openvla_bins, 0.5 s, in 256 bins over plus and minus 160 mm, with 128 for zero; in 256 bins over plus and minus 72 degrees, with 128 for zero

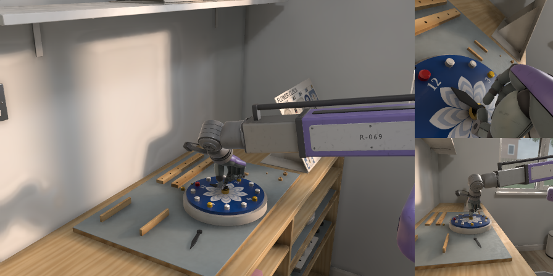R 55 147 1274, -1 94 34, 50 -29 82, 0, tips 18 37 105, 19 58 103, 6 36 87, -8 32 78, -18 32 70. Base. Camera 650, 1 -94 -34

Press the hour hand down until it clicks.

127 125 128 128 131 129 0 128 126 128 128 130 129 128 128 128 128 128 128 128 128 128 128 128 128
